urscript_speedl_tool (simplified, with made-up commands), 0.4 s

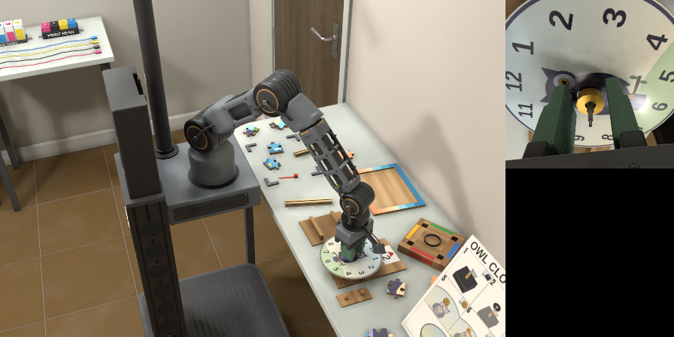R 236 1196 1162, 0 100 0, -76 0 -65, 30. Base. Camera 1265, -2 61 79, 100 3 0

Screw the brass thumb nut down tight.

speedl(in_tool([-0.005, -0.001, 0.004, 0.00, 0.00, 0.02]), a=5)
rq_move(173)
set_base([0.000, 0.000, 0.000])
